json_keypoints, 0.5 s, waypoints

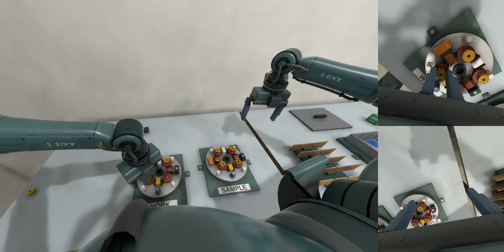R 379 -431 976, 1 1 -100, -36 -93 -1, 110. L 340 31 876, 0 1 -100, 45 -89 -1, 21. Base. Camera 107 -29 1295, 69 -26 -68, -35 -94 0
{"right": {"points": [378.6, -432.7, 1096.5, 403.0, -370.9, 977.3, 355.9, -492.1, 975.7]}, "left": {"points": [339.7, 29.9, 995.8, 349.2, 12.5, 875.7, 330.9, 49.2, 876.0]}, "base": [0.0, 0.0, 0.000]}

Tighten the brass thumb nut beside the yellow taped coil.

{"right": {"points": [378.5, -433.0, 1096.3, 402.9, -371.1, 977.2, 355.8, -492.3, 975.6]}, "left": {"points": [340.2, 29.8, 995.0, 327.8, 17.2, 874.9, 352.5, 44.4, 875.1]}, "base": [0.1, 0.1, 0.000]}
